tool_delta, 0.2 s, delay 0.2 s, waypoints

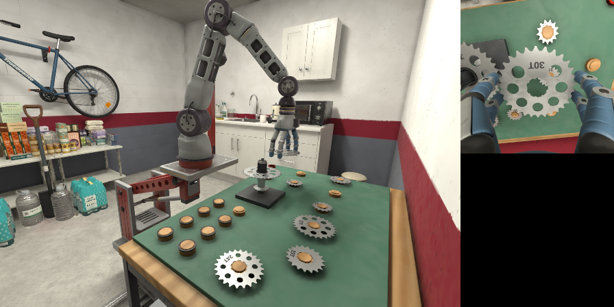R 223 194 825, 1 100 1, 68 -2 73, 115, tips 19 -66 148, 18 65 148, -18 65 147, -18 -65 147. Camera 359, 0 24 97, 100 -1 0

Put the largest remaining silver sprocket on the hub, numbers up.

R502406477501500494485t500505501i500491502m500490502r500511503
